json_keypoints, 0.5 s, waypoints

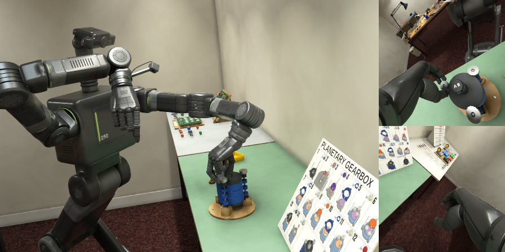R 415 -242 352, 0 0 -100, 70 -71 0, 21, tips 15 22 124, 15 72 126, 6 44 74, -10 40 66, -22 39 59. L 530 7 139, 0 0 -100, 73 68 0, 21, tips 17 -28 125, 24 -65 125, 5 -63 125, -10 -43 56, -22 -42 51. Base. Camera 1139 -1039 628, -55 80 -24, 84 53 -12
{"right": {"points": [415.2, -241.7, 472.2, 400.9, -226.8, 352.2, 429.9, -256.4, 352.2], "thumb": [14.9, 21.6, 124.5], "index": [15.2, 72.2, 125.6], "middle": [5.8, 43.8, 73.9], "ring": [-9.8, 40.1, 65.7], "little": [-21.6, 39.5, 59.2]}, "left": {"points": [530.1, 6.6, 258.8, 545.3, 20.6, 138.8, 515.3, -7.4, 138.7], "thumb": [17.1, -27.7, 124.8], "index": [23.6, -64.6, 125.5], "middle": [5.4, -62.9, 124.6], "ring": [-10.4, -43.0, 55.7], "little": [-21.5, -41.6, 50.5]}, "base": [0.0, 0.0, 0.000]}

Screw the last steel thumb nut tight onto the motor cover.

{"right": {"points": [415.1, -241.2, 472.2, 400.7, -226.5, 352.2, 429.7, -256.0, 352.3], "thumb": [15.0, 21.4, 124.5], "index": [15.1, 71.4, 125.6], "middle": [5.8, 43.9, 74.0], "ring": [-9.9, 40.1, 65.7], "little": [-21.4, 38.7, 58.6]}, "left": {"points": [529.7, 6.7, 258.4, 530.0, 29.2, 138.5, 529.1, -15.0, 138.3], "thumb": [17.9, -27.9, 124.2], "index": [23.6, -67.6, 125.5], "middle": [5.7, -64.8, 123.5], "ring": [-10.5, -42.6, 55.7], "little": [-21.2, -41.6, 50.5]}, "base": [0.0, 0.6, 0.000]}
